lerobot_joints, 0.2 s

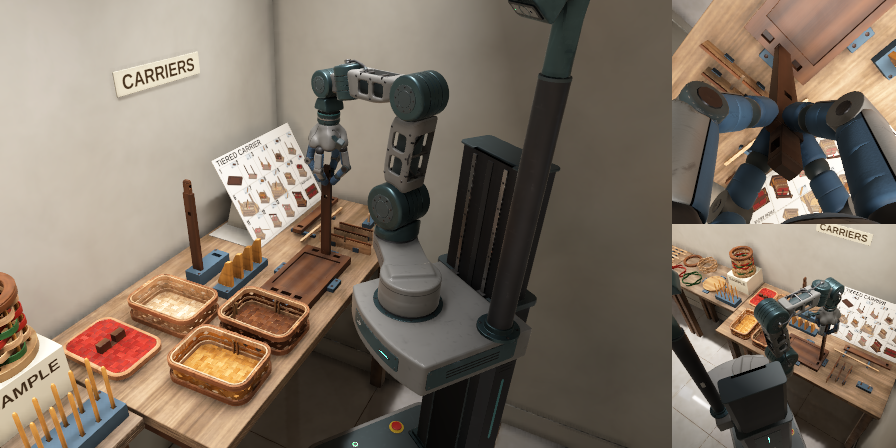R joints 110 -35 -14 117 -1 76 -21, 73 -406 1069, 1 -1 -100, 60 -80 2, 21, tips 0 -19 155, 12 0 157, 0 20 156, -12 0 157. Torso joints 584. Base. Camera 631 763 1646, -39 -78 -49, -90 44 2
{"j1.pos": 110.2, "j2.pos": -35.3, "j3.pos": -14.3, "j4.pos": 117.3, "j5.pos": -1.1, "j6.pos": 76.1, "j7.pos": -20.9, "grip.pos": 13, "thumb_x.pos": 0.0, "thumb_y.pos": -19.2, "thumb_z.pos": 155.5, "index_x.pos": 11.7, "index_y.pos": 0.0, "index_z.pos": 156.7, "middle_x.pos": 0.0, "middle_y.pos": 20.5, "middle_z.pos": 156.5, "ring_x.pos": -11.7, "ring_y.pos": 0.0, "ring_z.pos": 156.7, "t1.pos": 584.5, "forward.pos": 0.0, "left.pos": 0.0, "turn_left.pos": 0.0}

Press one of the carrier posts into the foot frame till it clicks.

{"j1.pos": 110.1, "j2.pos": -35.3, "j3.pos": -13.0, "j4.pos": 119.6, "j5.pos": -0.9, "j6.pos": 73.2, "j7.pos": -21.1, "grip.pos": 4, "thumb_x.pos": 0.0, "thumb_y.pos": 8.7, "thumb_z.pos": 137.6, "index_x.pos": -30.2, "index_y.pos": 0.0, "index_z.pos": 119.8, "middle_x.pos": 0.0, "middle_y.pos": -22.6, "middle_z.pos": 123.1, "ring_x.pos": 30.2, "ring_y.pos": 0.0, "ring_z.pos": 118.6, "t1.pos": 583.2, "forward.pos": 0.0, "left.pos": 0.0, "turn_left.pos": 0.0}
